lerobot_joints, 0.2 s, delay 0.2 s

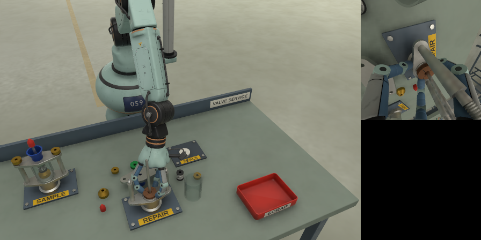R joints 5 45 98 -44 18 78, 587 -110 869, 30 -24 -92, 67 -63 38, 43, tips 0 -27 145, 28 15 146, -26 16 145. Torso joints 315. Base. Camera 1126 -243 1566, -73 31 -61, 40 92 0
{"j1.pos": 5.3, "j2.pos": 45.3, "j3.pos": 98.3, "j4.pos": -43.8, "j5.pos": 17.5, "j6.pos": 78.3, "grip.pos": 30, "thumb_x.pos": 0.0, "thumb_y.pos": -27.2, "thumb_z.pos": 145.1, "index_x.pos": 27.7, "index_y.pos": 14.5, "index_z.pos": 145.9, "middle_x.pos": -25.9, "middle_y.pos": 15.7, "middle_z.pos": 145.2, "t1.pos": 314.6, "forward.pos": 0.0, "left.pos": 0.0, "turn_left.pos": 0.0}

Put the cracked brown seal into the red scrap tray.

{"j1.pos": 5.4, "j2.pos": 44.4, "j3.pos": 97.7, "j4.pos": -40.3, "j5.pos": 18.5, "j6.pos": 74.7, "grip.pos": 20, "thumb_x.pos": 0.0, "thumb_y.pos": -24.3, "thumb_z.pos": 144.3, "index_x.pos": 18.9, "index_y.pos": 12.3, "index_z.pos": 143.8, "middle_x.pos": -19.7, "middle_y.pos": 11.2, "middle_z.pos": 143.4, "t1.pos": 314.6, "forward.pos": 0.0, "left.pos": 0.0, "turn_left.pos": 0.0}
